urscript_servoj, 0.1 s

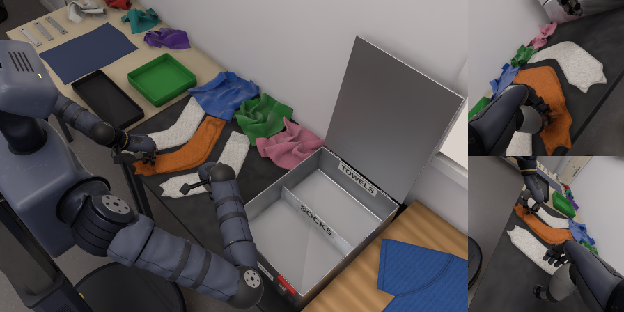R joints 43 52 -66 118 66 -53 -11, 423 -112 904, 0 0 -100, 36 93 0, 53, tips 15 13 124, 21 81 125, 4 81 125, -12 81 122, -27 82 109. L joints 32 58 -82 127 2 -55 69, 376 161 823, 5 -2 -100, -93 36 -5, 0, tips 15 -41 124, 21 -54 127, 4 -51 125, -13 -54 123, -29 -55 110. Torso joints 762. Base. Camera -26 -738 2062, 41 46 -79, 73 -68 -1
servoj([0.7591, 0.9043, -1.1471, 2.0509, 1.1540, -0.9301, -0.1996]) # right
rq_move(115) # right
set_thumb([0.015, 0.013, 0.124]) # right
set_index([0.021, 0.081, 0.125]) # right
set_middle([0.004, 0.081, 0.125]) # right
set_ring([-0.012, 0.081, 0.122]) # right
set_little([-0.027, 0.082, 0.109]) # right
servoj([0.5664, 1.0180, -1.4361, 2.2108, 0.0386, -0.9567, 1.1985]) # left
rq_move(255) # left
set_thumb([0.015, -0.041, 0.124]) # left
set_index([0.021, -0.054, 0.127]) # left
set_middle([0.004, -0.051, 0.125]) # left
set_ring([-0.013, -0.054, 0.123]) # left
set_little([-0.029, -0.055, 0.110]) # left
set_torso([0.762])
set_base([0.000, 0.000, 0.0000])

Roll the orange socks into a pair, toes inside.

rq_move(116) # right
set_middle([0.004, 0.080, 0.125]) # right
set_ring([-0.012, 0.081, 0.121]) # right
servoj([0.5592, 1.0255, -1.4364, 2.2173, 0.0306, -0.9555, 1.2024]) # left
rq_move(177) # left
set_thumb([0.015, -0.023, 0.124]) # left
set_index([0.021, -0.070, 0.126]) # left
set_middle([0.004, -0.069, 0.125]) # left
set_ring([-0.013, -0.066, 0.122]) # left
set_little([-0.028, -0.070, 0.110]) # left
set_base([0.000, 0.000, -0.0001])
